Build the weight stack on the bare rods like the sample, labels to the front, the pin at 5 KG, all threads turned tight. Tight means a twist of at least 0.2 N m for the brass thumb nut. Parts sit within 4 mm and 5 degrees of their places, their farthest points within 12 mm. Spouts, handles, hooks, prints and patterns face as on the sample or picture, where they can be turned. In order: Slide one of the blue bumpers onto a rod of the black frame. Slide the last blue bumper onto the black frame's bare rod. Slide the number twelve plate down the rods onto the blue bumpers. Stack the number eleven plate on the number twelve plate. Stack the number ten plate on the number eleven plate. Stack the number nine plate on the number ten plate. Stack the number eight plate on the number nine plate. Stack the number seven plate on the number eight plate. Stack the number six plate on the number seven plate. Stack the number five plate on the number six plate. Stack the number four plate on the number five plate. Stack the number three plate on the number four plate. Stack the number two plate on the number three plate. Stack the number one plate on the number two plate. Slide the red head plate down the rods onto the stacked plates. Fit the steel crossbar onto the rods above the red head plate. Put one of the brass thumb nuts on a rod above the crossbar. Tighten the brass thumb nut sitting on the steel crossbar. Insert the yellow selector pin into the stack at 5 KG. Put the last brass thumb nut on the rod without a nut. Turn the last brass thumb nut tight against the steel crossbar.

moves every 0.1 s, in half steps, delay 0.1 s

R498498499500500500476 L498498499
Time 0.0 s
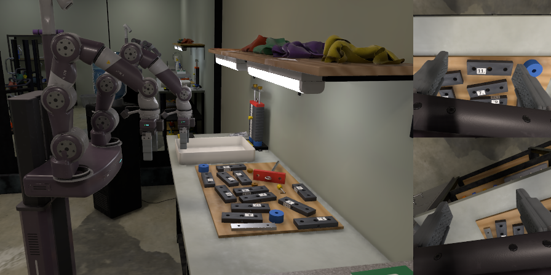C515 R449595552501600500505500600094e389505544 L474614642500600500505500600094e420513639

R492504493500510500500
R483512478501528498500
R472522461503552497500e484492496 Le500502500
R464530445506576496500
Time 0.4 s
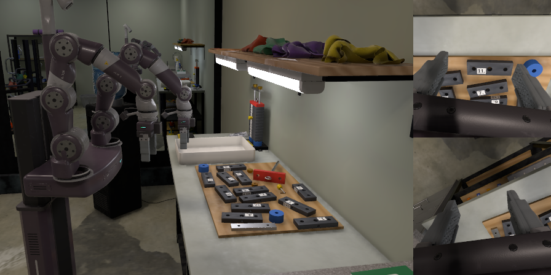C515 R446598547502600501526499597070e387504544 L474614642500600500505500600094e420513639

R464538434506592496500
R472542431505600498500
R483544429505604498500
R491546430505604498500
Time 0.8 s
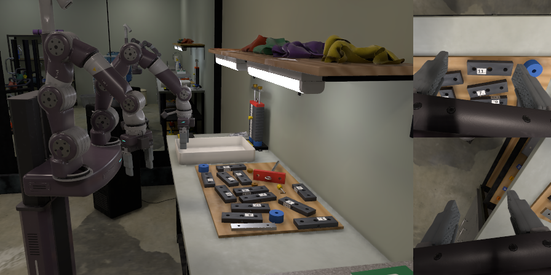C515 R441607533506600504582493556070e387504543 L474613642500600500505500600094e420513639

R499544426505604498500
R504544424505604498500
R510544420506606496500
R514544415506606496500
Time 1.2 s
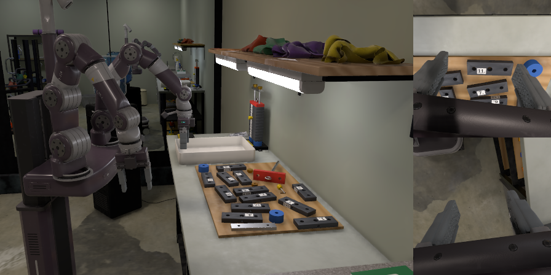C515 R442616517511599504598490483070e397507536 L474614642500600500505500600094e420513639

R518544410506604496500
R521542405506604496500
R524542397506604496500
R526544392507604494500
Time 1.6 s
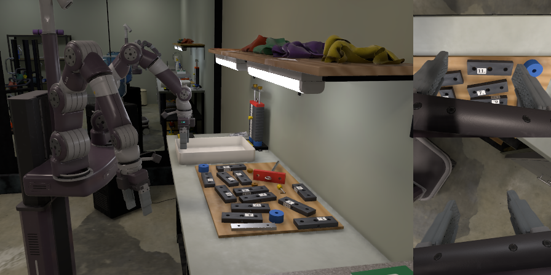C515 R447626497515599501558492419070e408513522 L474614642500600500505500600094e420513639

R526544386507602494500
R526542379505600493500
R528538382505592493500
R527534388505584493500
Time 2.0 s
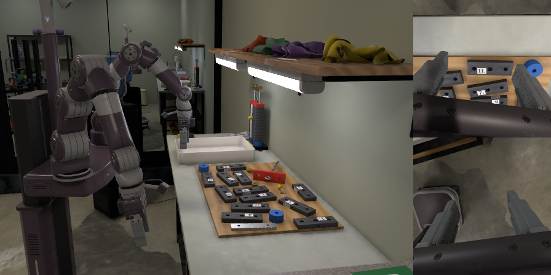C515 R454635472518598495490497401070e416523506 L474614642500600500505500600094e420513639

R522526407502566494500
R516518433500546496500
R510508463500526496500
R503500486
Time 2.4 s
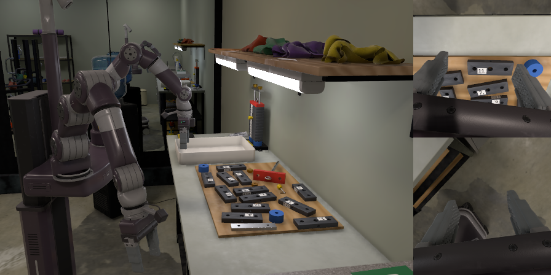C515 R458639457518598491455501411070e419530498 L474613642500600500505500600094e420513639

R501498498498502499500
hold
R499498502
hold
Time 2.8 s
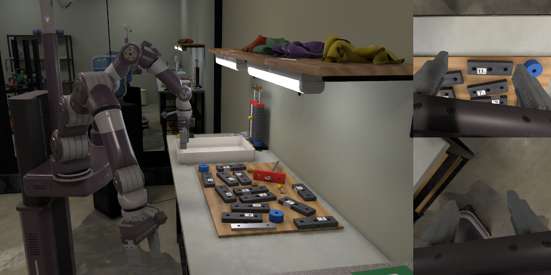C515 R458639457518598491454500411070e419531497 L474614642500600500505500600094e420513639

hold
hold
R497494503
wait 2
R499498504
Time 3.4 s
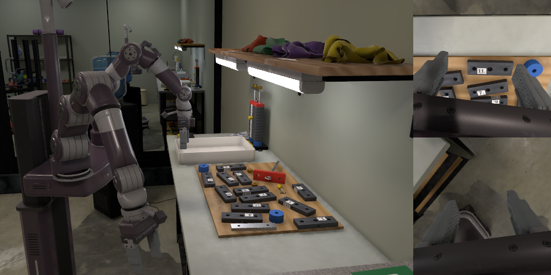C515 R458639457518598491454500411070e419530498 L474613642500600500505500600094e420513639

hold
hold
R497486501e501488498 L497488503e502488501
R497470501e500472500 L497470503e500472500
R497458501e500460500 L499460502e502460501
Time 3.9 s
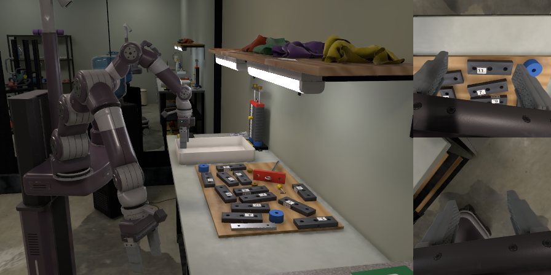C515 R458636457518598491454500411070e419527498 L474610642500600500505500600094e420510639

R497460503e501462498 L497462501e502462501
R499470502e502472501 L499472502e501472498
Re502490501 L499486502e500488500
Le500498500
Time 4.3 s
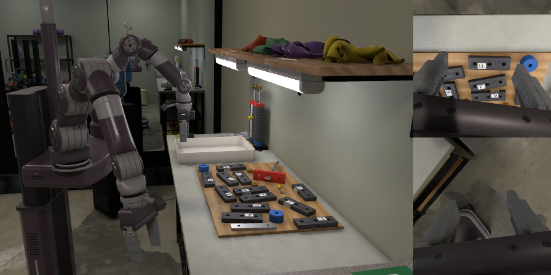C515 R458630457518598491454500411070e419522498 L474605642500600500505500600094e420504639

hold
hold
hold
B506500498
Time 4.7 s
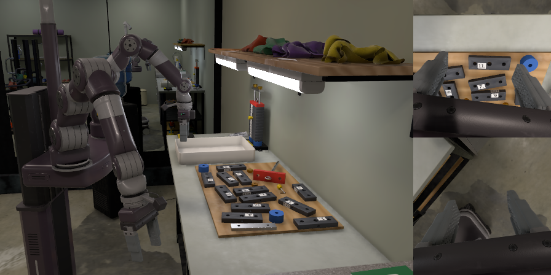C515 R458630457518598491454500411070e419522498 L474605642500600500505500600094e420504639

B518501493
B533502488
L510504502 B544502484
B549502483
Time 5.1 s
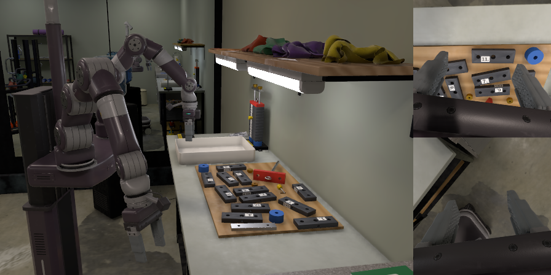C515 R465630454518598490451500413070e428522496 L487604638500600500508500600094e434504638

B547502484
B537501487
B521500492
hold
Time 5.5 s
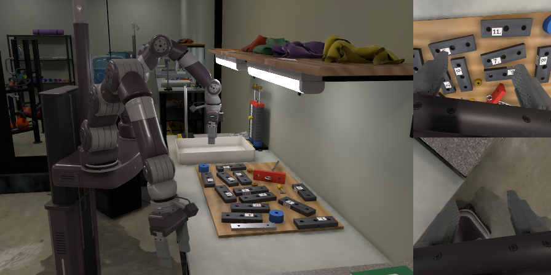C515 R478631450517598489448500415070e440521494 L507605633499600500512500599094e451504635

hold
hold
hold
hold
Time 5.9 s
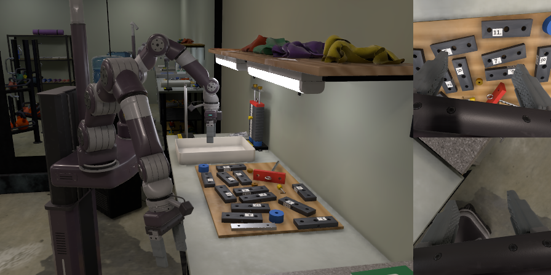C515 R475630450518598489448500415070e440522494 L504604633500600500512500599094e451504635

hold
hold
hold
L510506485495488496480
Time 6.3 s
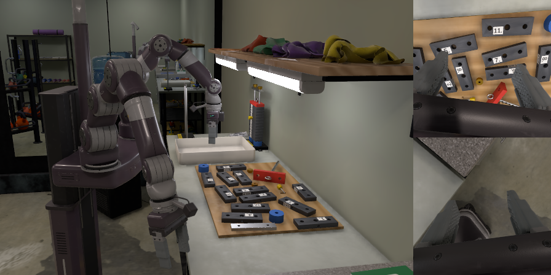C515 R476630450518598489448500415070e440522494 L505605633500600500512500599094e451504635

R499498502 L531518461490472492500
L554528433482456486500
L571536414474440483500
L582538403471428482500
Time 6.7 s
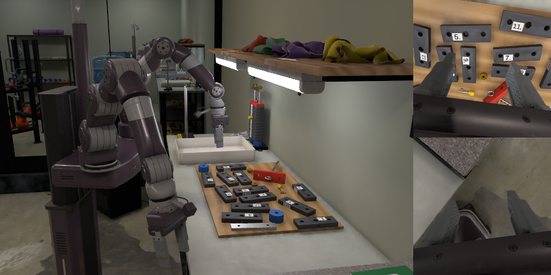C515 R476630450518598489448500415070e440522493 L516611620509599490482512598074e458508632

L588536397467422480500
L591534396462418481500
L592532399460414482500
L588528404457412483500
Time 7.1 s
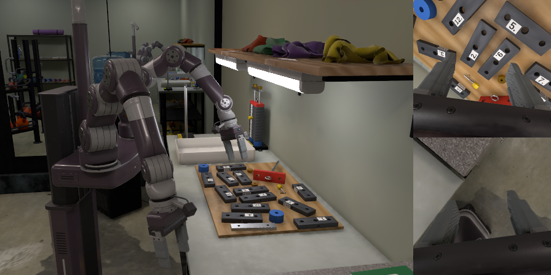C515 R476630450518598489448500415070e440522494 L535618599531593479435537566074e469517624

L584524408455410484500
L579520415452412485500
L574518422450412485500
L566516427448414484500
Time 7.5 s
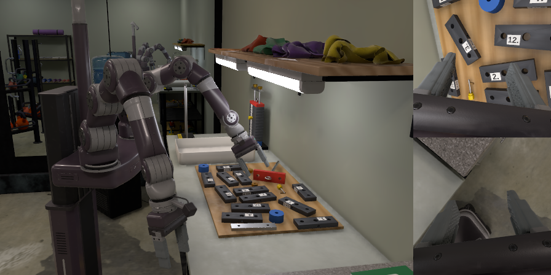C515 R476630450518598489448500415070e440522494 L553624581555581478417556499074e477527612

L560514431446416485500
L551514436442416483500
L542514443440418483500
L531514448439420480500
